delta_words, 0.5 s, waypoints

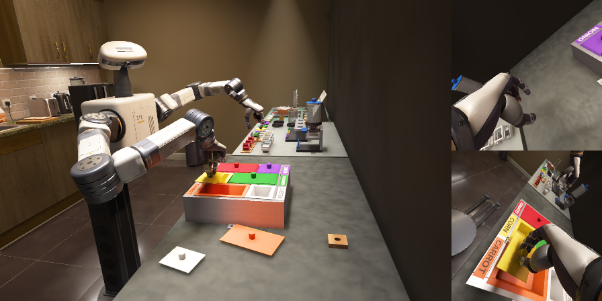R -76 348 965, -1 100 0, 30 0 95, 12, tips 15 31 124, 24 59 125, 7 57 125, -10 43 56, -22 42 51. L 130 290 1416, 0 100 0, -96 0 26, 29, tips 11 -14 124, 21 -72 125, 6 -44 74, -9 -40 66, -22 -39 60. Base. Camera 1282, -2 27 96, 100 6 0

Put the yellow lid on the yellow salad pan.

R right 26 down 15 away 83 ccw 2 close 12t500511498i499496499m499494498r500499500l500500500 L right 0 tipaway 0 open 1t500500500i500499500m500500500l500500500 B500500500
